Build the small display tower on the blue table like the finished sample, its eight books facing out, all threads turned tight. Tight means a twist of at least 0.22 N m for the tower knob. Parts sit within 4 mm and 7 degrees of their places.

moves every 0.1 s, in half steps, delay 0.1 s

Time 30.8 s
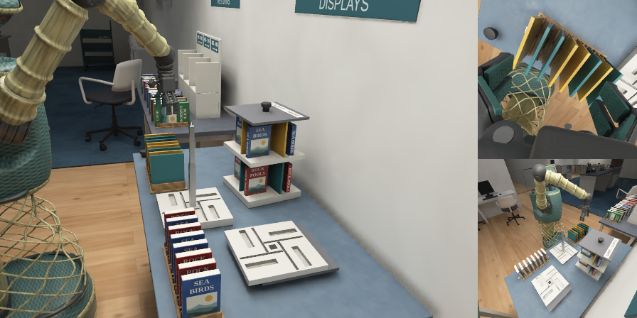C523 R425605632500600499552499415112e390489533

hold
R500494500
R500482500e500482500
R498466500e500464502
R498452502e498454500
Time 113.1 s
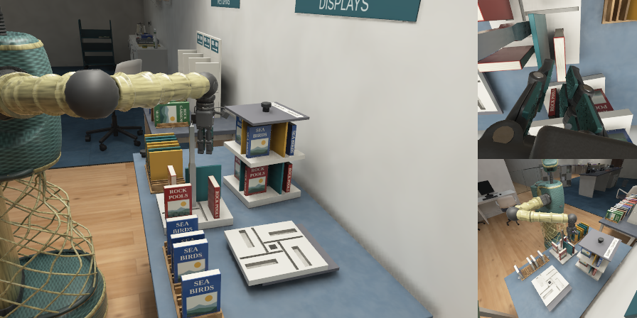C523 R470620565500600500513500599021e415547458

R446504546500584500500e512486520
R444504545500586500500e512486520
R446504544501586502500e514488521
R446506544501584502500
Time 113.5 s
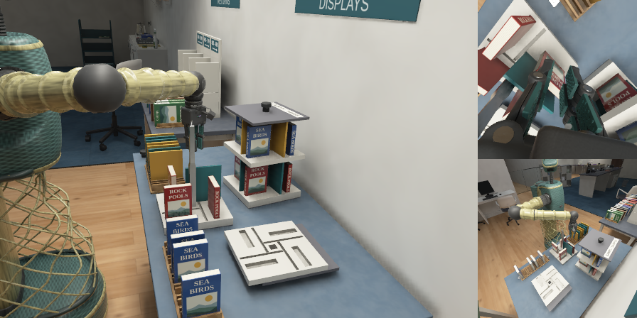C523 R458621575501600500570500571021e418544463

R446506544501584502500
R445504542500586500500e514482527
R443504543500586500500e516486529
R443506543501584502500e517486533
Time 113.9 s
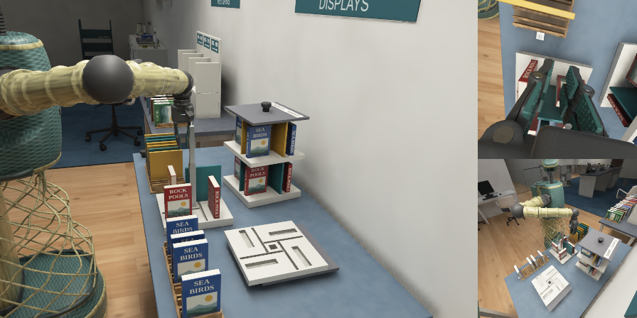C523 R446622585501600499599499515021e421540469

R443506543501584502500e518482535
R445506542501586502500e517480541
R446504544501586502500e518478543
R443504543501584502500e518478549
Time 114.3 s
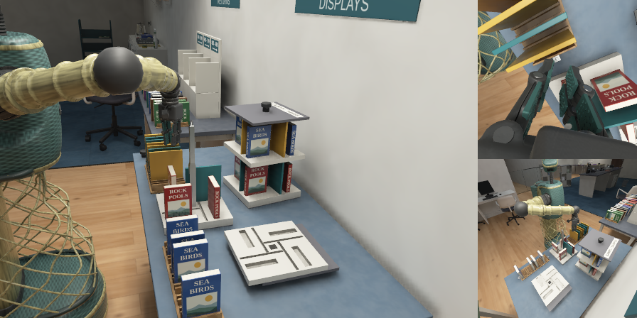C523 R434624594500600499588499453021e425536478

R447506542501582502500e517478547
R449508539501578502500e517482547
R462516529501558502500e514492538
R480530516500532500500e513506523
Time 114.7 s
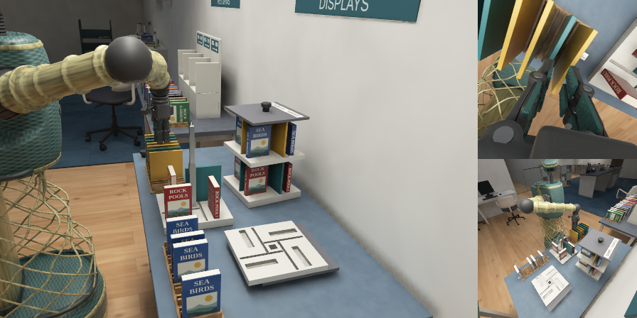C523 R423625603500600499544499410021e429531489

R491528507500514500500e510512512
R498514501e503506503
hold
R498498501
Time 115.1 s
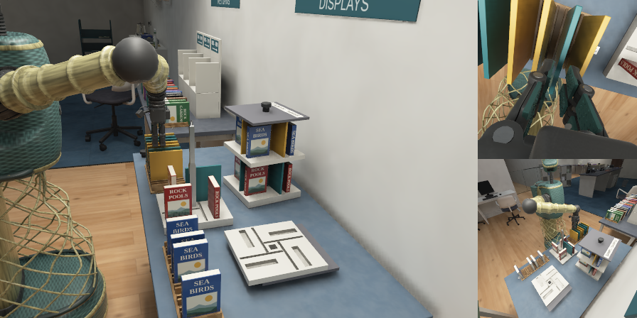C523 R420630605500600499530499405021e431532492

hold
hold
R500504500
R501520502
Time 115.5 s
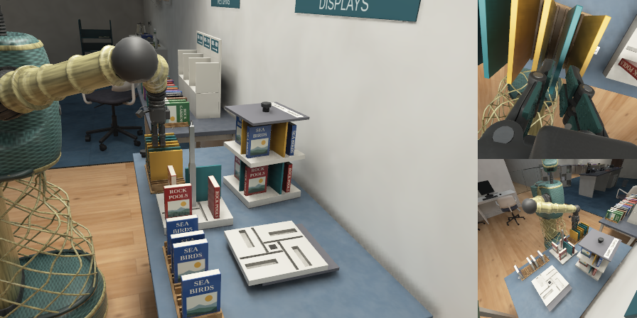C523 R420630605500600499530499405021e431532492

R501540502
R500548500
R500542500e510524508
R500526500
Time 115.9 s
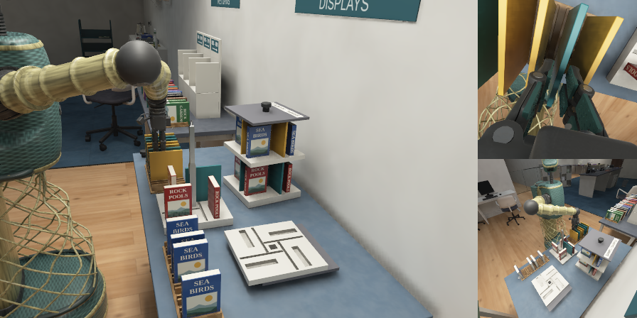C523 R420639605499600499530499405021e433535494

hold
hold
R498498501500500500479
hold
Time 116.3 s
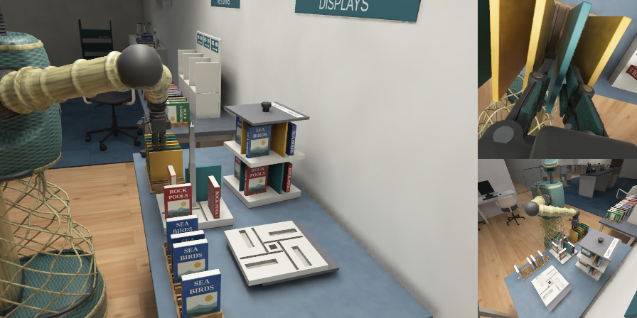C523 R420641605499600499530499405021e434537495

hold
hold
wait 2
R500476500
R500450500
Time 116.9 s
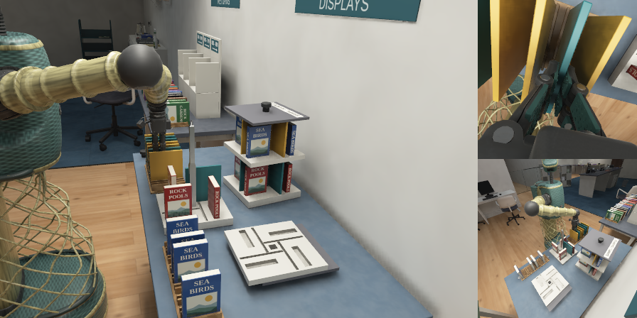C523 R420641605499600499530499405007e434537495

R498424501e483466482
R498404501e479464477
R500388500500498500500e474458474
R500382500500500500500e471452477
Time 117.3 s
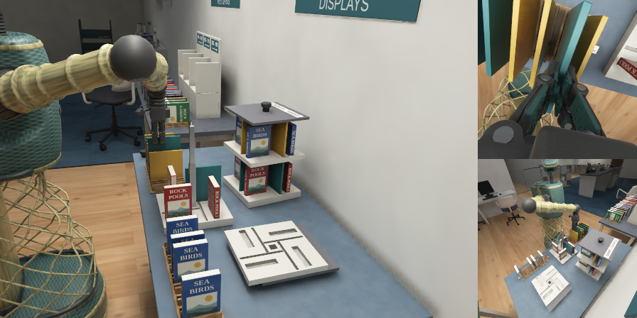C523 R420625605500600499530499405007e430530491

R500378492500508500500e465450470
R502382477500518500500e461460457
R508400446502540499500e450476431
R514426415502562499500e440496404
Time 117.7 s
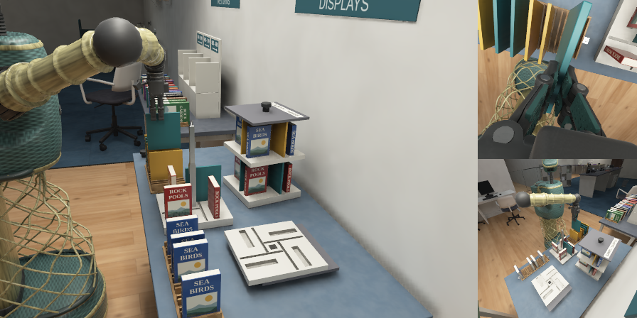C523 R420599602500600500524500403007e422521484

R516460392501576498500e434520389
R518488383501584498500e431542386
R521502382499590498500e431552392
R530506390499592498500e437558407
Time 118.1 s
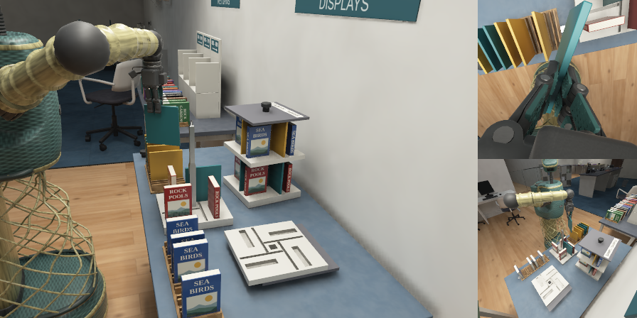C523 R423589581502600502471502404007e408525460

R545510413499588496500e456548437
R560514440497582497500e479530468
R569534473497570497500
R570560497497558497500
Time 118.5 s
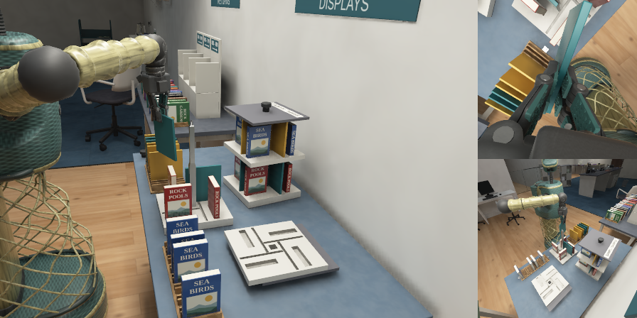C523 R433591561504600500419503441007e398535446

R551590505498538499500
R530614502499520498500
R513622501501510498500e521534507
R502618501e521536507
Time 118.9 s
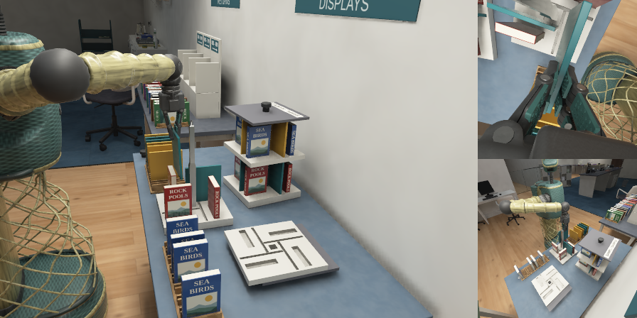C523 R444609561504600497405503468007e403536449

R501596502e517528508
R498566501e513520509
R498532501
hold
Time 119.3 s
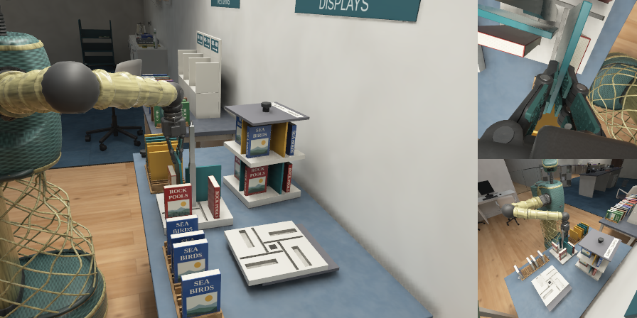C523 R444630561504600497405503470007e407542451

hold
R498500501
hold
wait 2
R501500502499500498500
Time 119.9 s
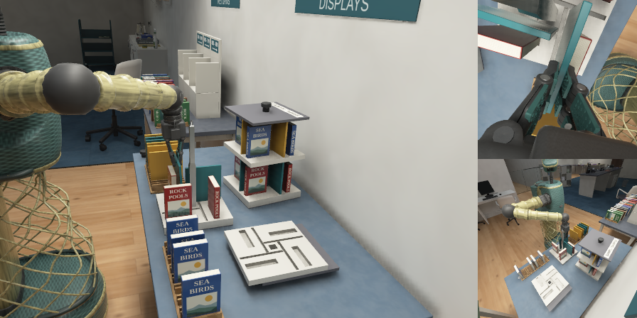C523 R444631561505600498405504470007e407543451

R504504501499498496500
R506506500500498494500
R508506500500500494500
R506506498501500496500
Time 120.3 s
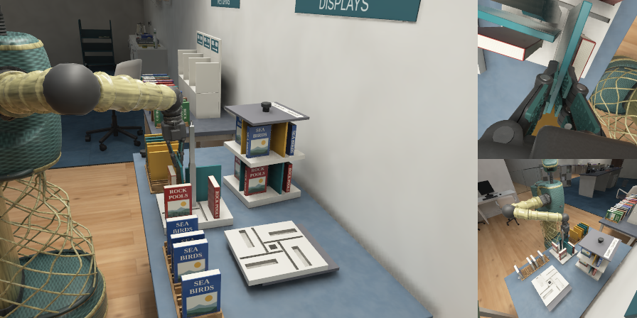C523 R445632561508600498405507469007e407543451

R502506499
R499506502
R493504504
R491500505
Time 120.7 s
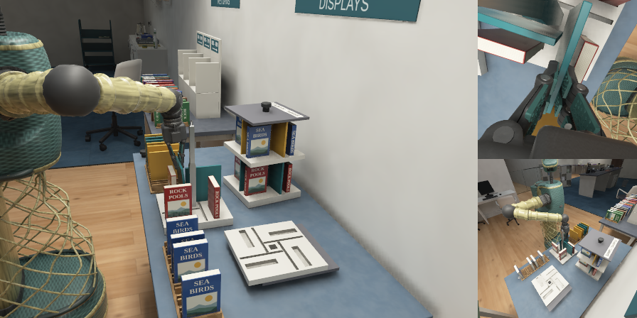C523 R446634561509600498405508469007e407544450

R497500503501500502500
R504500501502500506500
R509500502502500508500
R511502501502500508500
